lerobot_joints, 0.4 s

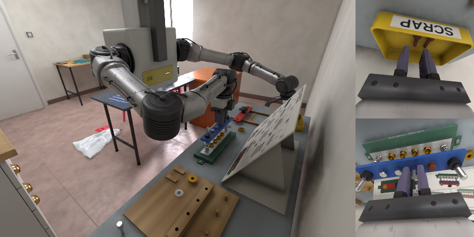R joints 75 16 -85 110 77 -96 91, 416 14 128, 0 -1 -100, -2 100 -1, 13. L joints 70 50 -83 78 66 -64 41, 644 385 51, 34 5 -94, -15 99 0, 23. Torso joints 310. Base. Camera 676 -587 472, -56 68 -47, 78 62 -4
{"right_j1.pos": 75.3, "right_j2.pos": 16.4, "right_j3.pos": -84.9, "right_j4.pos": 109.7, "right_j5.pos": 77.0, "right_j6.pos": -95.8, "right_j7.pos": 91.1, "right_grip.pos": 14, "left_j1.pos": 69.7, "left_j2.pos": 49.7, "left_j3.pos": -82.6, "left_j4.pos": 77.7, "left_j5.pos": 65.8, "left_j6.pos": -63.7, "left_j7.pos": 41.1, "left_grip.pos": 25, "t1.pos": 310.1, "forward.pos": 0.0, "left.pos": 0.0, "turn_left.pos": 0.0}

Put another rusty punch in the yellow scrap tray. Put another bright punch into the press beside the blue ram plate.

{"right_j1.pos": 73.7, "right_j2.pos": 16.5, "right_j3.pos": -85.9, "right_j4.pos": 108.9, "right_j5.pos": 75.3, "right_j6.pos": -94.5, "right_j7.pos": 90.7, "right_grip.pos": 30, "left_j1.pos": 69.7, "left_j2.pos": 49.7, "left_j3.pos": -82.6, "left_j4.pos": 77.7, "left_j5.pos": 65.8, "left_j6.pos": -63.7, "left_j7.pos": 41.1, "left_grip.pos": 25, "t1.pos": 310.1, "forward.pos": 0.1, "left.pos": -0.1, "turn_left.pos": 0.0}
